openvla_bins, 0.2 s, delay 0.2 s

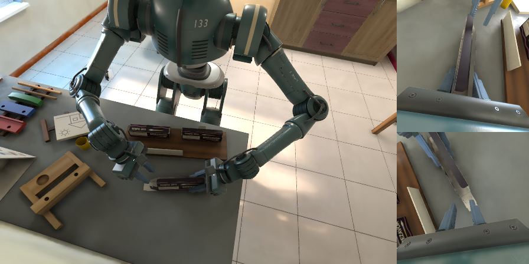R -169 145 651, 36 63 69, -27 78 -57, 31. L -19 182 684, -78 38 50, -3 -81 58, 35. Base. Camera 680, 6 -57 -82

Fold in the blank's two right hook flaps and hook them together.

127 135 133 127 138 142 72 128 126 125 128 128 128 81 128 128 128
